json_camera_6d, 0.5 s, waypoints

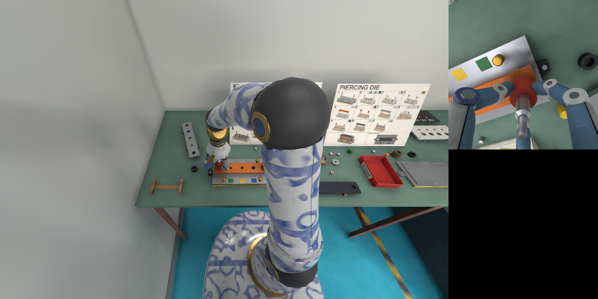R -21 63 726, 0 62 79, -61 -62 49, 26, tips 0 -21 146, 18 11 146, -17 10 146. Base. Camera 688, 0 -61 -79
{"arm": {"position": [-0.021, 0.063, 0.726], "rotation": [-0.793, 0.481, -0.374, -0.609, -0.621, 0.493], "gripper": 0.026, "thumb": [0.000, -0.021, 0.146], "index": [0.018, 0.011, 0.146], "middle": [-0.017, 0.010, 0.146]}, "base": [0.000, 0.000, 0.000]}

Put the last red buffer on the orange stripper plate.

{"arm": {"position": [-0.022, 0.066, 0.728], "rotation": [-0.793, 0.481, -0.374, -0.609, -0.622, 0.492], "gripper": 0.013, "thumb": [0.000, -0.022, 0.146], "index": [0.019, 0.011, 0.146], "middle": [-0.019, 0.011, 0.146]}, "base": [0.000, 0.000, 0.000]}
